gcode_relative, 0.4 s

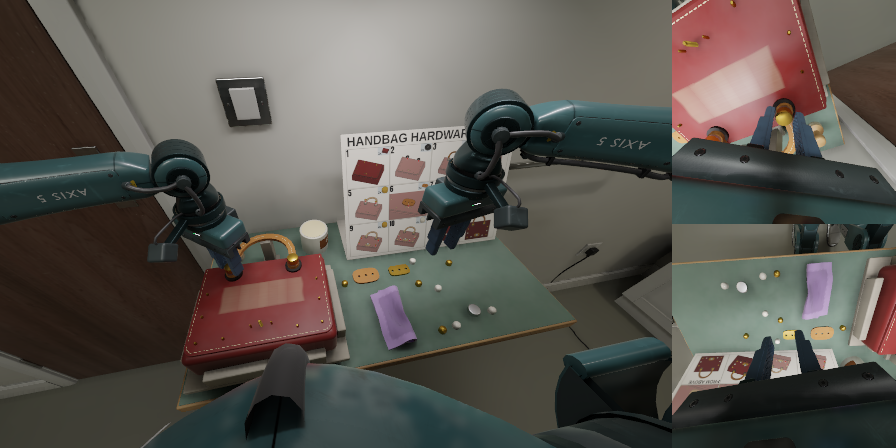R 353 -248 173, -1 0 -100, -18 98 0, 30. L 420 139 115, 0 0 -100, 59 80 0, 27. Base. Head -10 43. Camera 111 -15 482, 72 -13 -68, -18 -98 0

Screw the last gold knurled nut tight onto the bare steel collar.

T2 G91 G1 X0.2 Y-0.1 Z7.0 A0.0 B0.0 C0.0 S31.4
